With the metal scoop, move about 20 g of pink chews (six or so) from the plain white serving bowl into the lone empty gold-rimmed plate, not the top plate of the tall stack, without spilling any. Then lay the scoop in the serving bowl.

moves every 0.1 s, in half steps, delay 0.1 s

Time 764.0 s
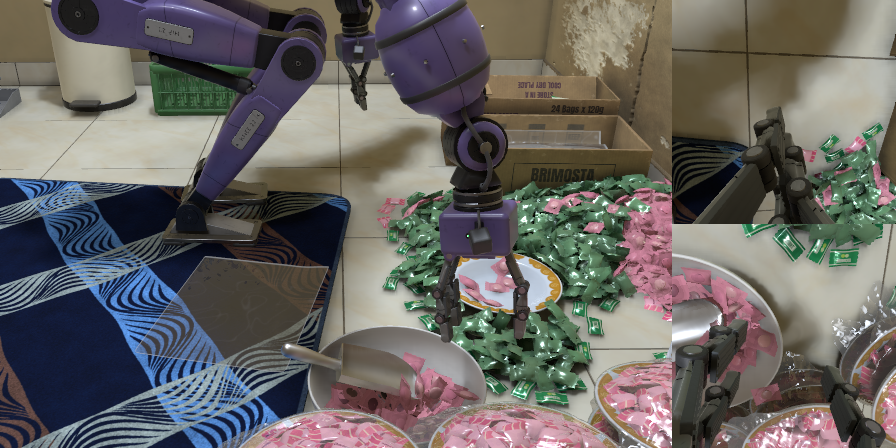C528 R552643444510597477592482464080e507511479 L517635668509600502596491526000e541519723

hold
hold
hold
hold
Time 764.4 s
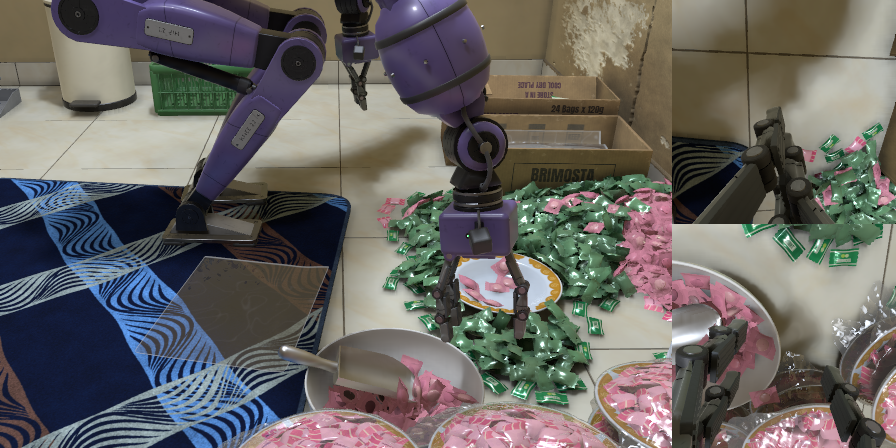C528 R552643444510597477592482464080e507511479 L517635668509600502596491526000e541519723

hold
hold
hold
hold
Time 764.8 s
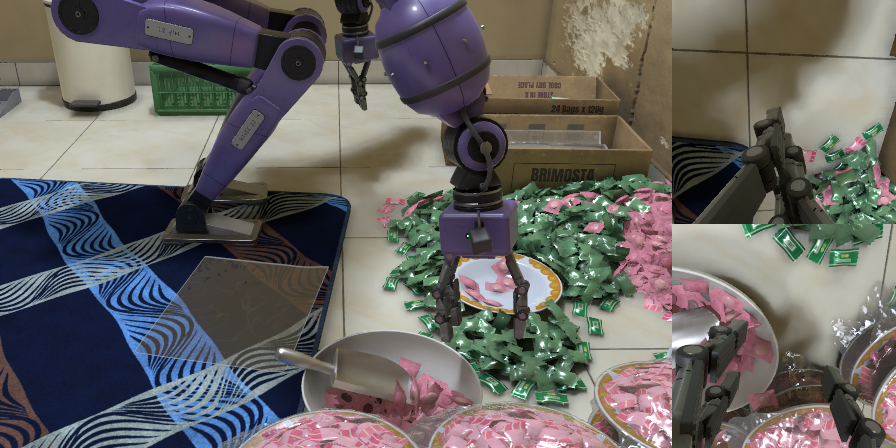C528 R552643444510597477592482464080e507511479 L517635668509600502596491526000e541519723

hold
hold
hold
hold
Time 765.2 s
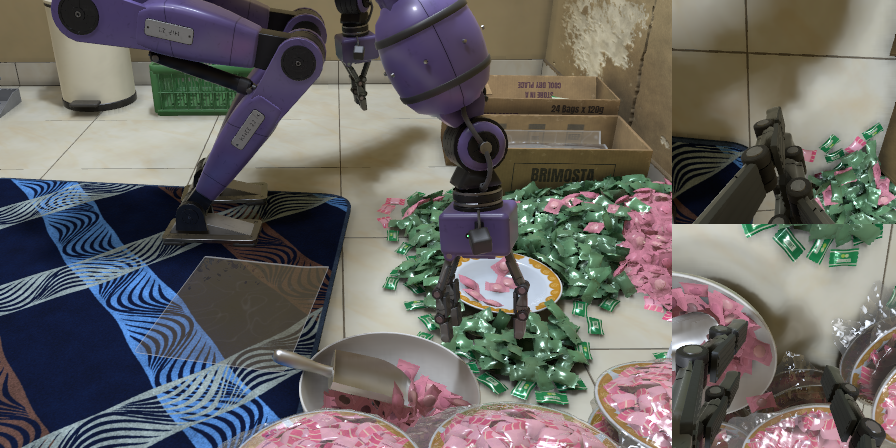C528 R552643444510597477592482464080e507511479 L517635668509600502596491526000e541519723

hold
hold
hold
hold
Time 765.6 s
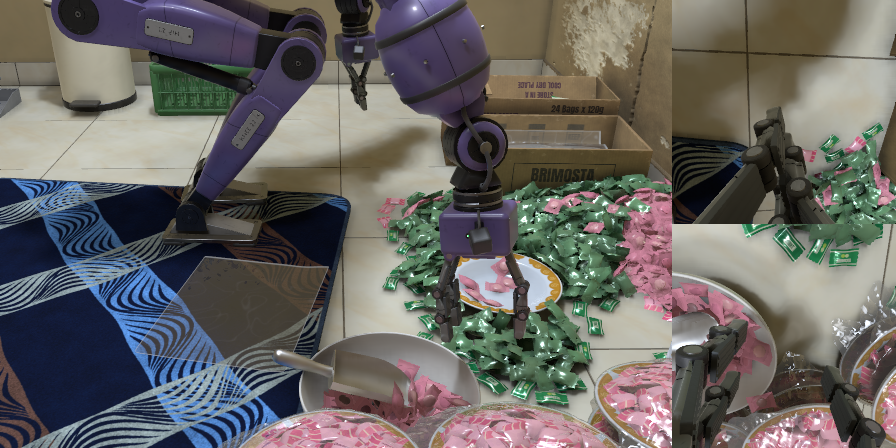C528 R552643444510597477592482464080e507511479 L517635668509600502596491526000e541519723

hold
hold
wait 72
R493500506499508498490
R487500512499518498481
